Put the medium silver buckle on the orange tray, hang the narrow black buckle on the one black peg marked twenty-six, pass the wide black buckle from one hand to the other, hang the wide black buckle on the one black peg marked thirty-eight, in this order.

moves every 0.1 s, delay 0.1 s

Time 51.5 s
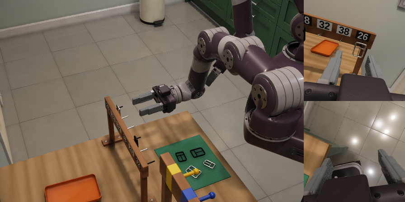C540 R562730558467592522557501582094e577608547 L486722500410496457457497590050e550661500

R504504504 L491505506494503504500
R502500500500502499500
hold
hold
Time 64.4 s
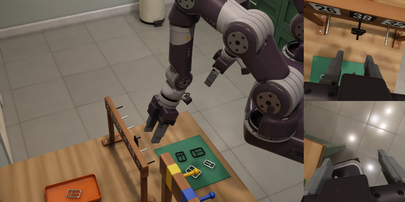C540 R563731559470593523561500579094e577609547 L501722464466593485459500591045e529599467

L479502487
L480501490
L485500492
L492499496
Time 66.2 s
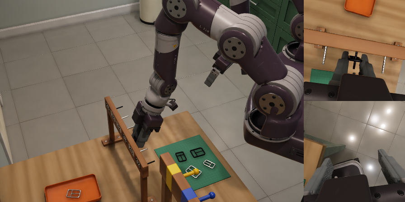C540 R563731558470593523561500579094e577609547 L490723459466593485459500591025e522601461

L506497501
L512496504
L517497508
L516498514
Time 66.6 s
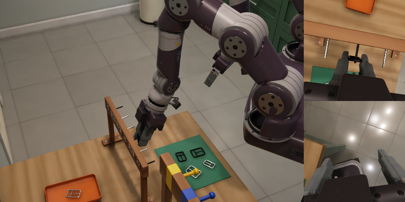C540 R563731558470593523561500579094e577609547 L493722460466593485459500591025e524600462

L511498522
L501498533
L491499541
L483499546
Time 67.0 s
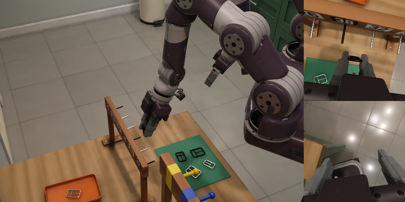C540 R563731558470593523561500579094e577609547 L495722474466593484459501591025e529601471

L478499548
L475499546
L474499541
L480499529
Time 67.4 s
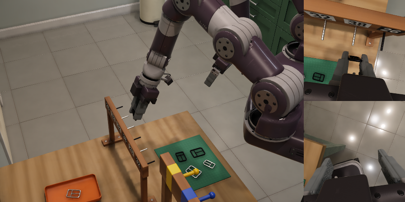C540 R563731559470593523561500579094e577609547 L486722491466593484459501591025e529605477

L487498518
L493498508
hold
hold
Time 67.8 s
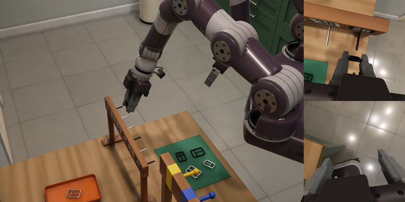C540 R563731558470593523561500579094e577609547 L481722499466593485459500591025e528610480

hold
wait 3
L500499498
hold
hold
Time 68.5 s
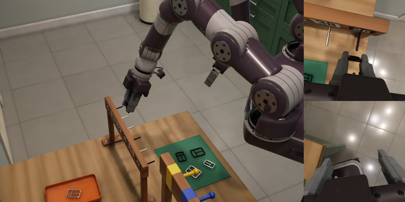C540 R563731558470593523561500579094e577609547 L481722499466593485459500591025e528610480

hold
L495500497
L490501495
L489501494
L490500494
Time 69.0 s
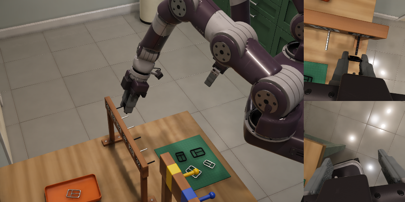C540 R563731559470593523561500579094e577609547 L478722498466593485459500591025e526611479

L490499494
L490500495
L493501496
L497502497
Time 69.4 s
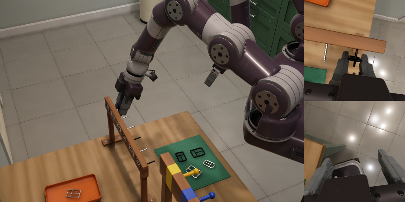C540 R563731558470593523561500579094e577609547 L474723496466593485459500591025e524612477

hold
hold
hold
L501500499500500500517
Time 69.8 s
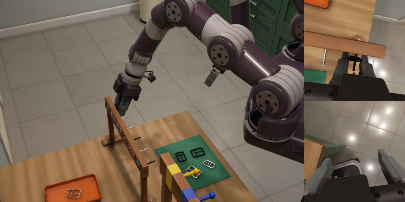C540 R563731558470593523561500579094e577609547 L473723495466593485459500591025e523613477

hold
hold
hold
hold
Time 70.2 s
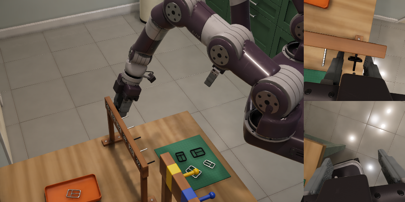C540 R563731558470593523561500579094e577609547 L473723495466593485459500591042e523613477

hold
L503499500
L507498502
L513497505
